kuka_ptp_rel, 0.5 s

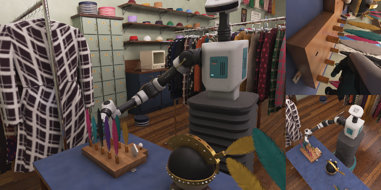R joints 0 52 59 -45 51 11, 486 -519 78, 85 -18 -50, 22 98 2, 13, tips 14 27 124, 15 67 125, 7 43 74, -10 40 66, -22 39 59. Torso joints 332. Base. Camera 1096 303 506, -77 -60 -21, -61 79 -5

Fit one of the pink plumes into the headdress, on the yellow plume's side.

PTP_REL {A1 9.39, A2 -4.56, A3 -9.75, A4 -8.21, A5 5.64, A6 -2.12}
GRIP(13.3)
